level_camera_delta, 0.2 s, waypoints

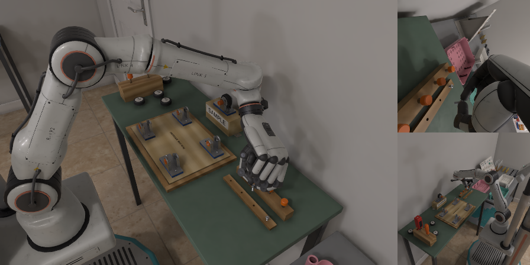R 127 586 490, -34 87 -35, 65 -5 -76, 0, tips 24 51 155, 26 76 157, 9 63 95, -14 58 84, -31 58 76. Base. Camera 665, -2 62 78, 100 3 0

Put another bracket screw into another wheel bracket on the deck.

R484484534507482503501t500503499i501496498m500500499r500501499l501500499 B500500500
